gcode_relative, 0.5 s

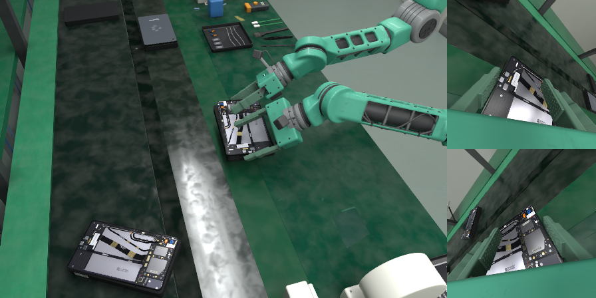R 596 -69 92, 83 10 -54, -15 -90 -40, 84. L 596 71 92, 84 -11 -54, 15 -90 41, 83. Base. Camera 742 720 781, -10 -67 -74, -99 13 1

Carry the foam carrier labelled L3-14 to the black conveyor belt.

T1 G91 G1 X0.2 Y-0.1 Z-0.4 A0.0 B0.0 C0.0 S80.0
T2 G91 G1 X0.0 Y0.0 Z0.0 A0.0 B0.0 C0.0 S80.0
M100 (base) 121.6 -8.4 1.0
